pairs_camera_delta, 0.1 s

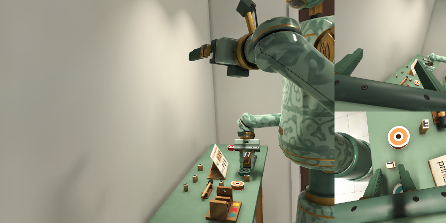R 357 246 1286, -10 93 -34, -94 2 33, 34. L 115 -122 672, -33 -6 94, 94 7 33, 110. Base. Camera 553, -9 -98 -17

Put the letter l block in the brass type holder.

R: position x=-2 y=+17 z=-4 rotation rx=-0.1 ry=+0.2 rz=+0.2 | L: position x=+0 y=+0 z=+0 | base forward=+0 left=+0 turn_left=+0.0
